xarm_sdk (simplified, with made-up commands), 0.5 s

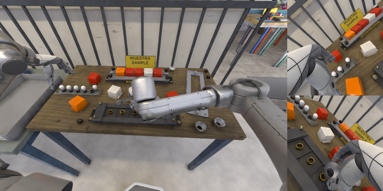R 497 132 944, 0 0 -100, 89 46 0, 45, tips 13 19 134, 26 80 135, 7 80 135, -11 47 60. L 487 468 1068, 0 0 -100, -100 0 0, 104, tips 9 10 133, 25 -112 135, 7 -113 135, -11 -113 131. Base. Head 11 46. Camera 133 19 1410, 68 13 -72, 18 -98 0
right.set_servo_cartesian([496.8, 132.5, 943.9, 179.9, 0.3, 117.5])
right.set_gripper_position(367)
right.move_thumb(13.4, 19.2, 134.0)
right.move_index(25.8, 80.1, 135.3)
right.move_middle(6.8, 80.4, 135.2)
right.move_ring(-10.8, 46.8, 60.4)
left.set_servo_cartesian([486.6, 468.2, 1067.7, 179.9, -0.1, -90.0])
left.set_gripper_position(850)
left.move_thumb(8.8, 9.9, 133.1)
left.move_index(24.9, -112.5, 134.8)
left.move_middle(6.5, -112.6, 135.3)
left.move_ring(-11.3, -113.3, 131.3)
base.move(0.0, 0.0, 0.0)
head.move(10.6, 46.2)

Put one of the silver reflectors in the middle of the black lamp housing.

right.set_servo_cartesian([493.5, 134.6, 921.8, 179.9, 0.1, 117.9])
right.set_gripper_position(249)
right.move_thumb(14.4, 31.2, 132.0)
right.move_index(25.5, 74.3, 134.5)
right.move_middle(6.6, 75.0, 133.9)
right.move_ring(-10.7, 46.8, 60.4)
left.set_servo_cartesian([487.0, 467.5, 1068.0, 179.9, -0.1, -90.0])
